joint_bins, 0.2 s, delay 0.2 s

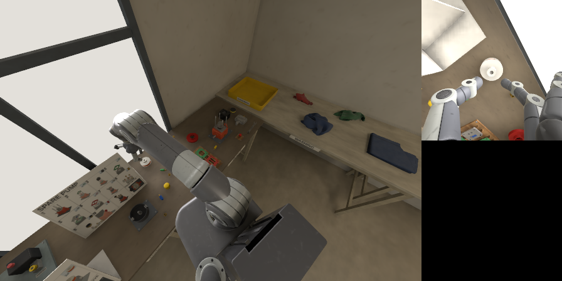R joints -19 68 -2 64 -13 57 25, 719 215 914, -1 0 -100, 92 -40 0, 39, tips 0 -32 176, 30 125 157, 0 30 178, -30 125 157. Torso joints 925. Base. Camera 1 113 1786, 48 -35 -80, -59 -81 0

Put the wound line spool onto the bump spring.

128 128 128 128 128 128 128 66 128 128 128 128 128 128 128 128 128 128 128 128 128 128 128 128
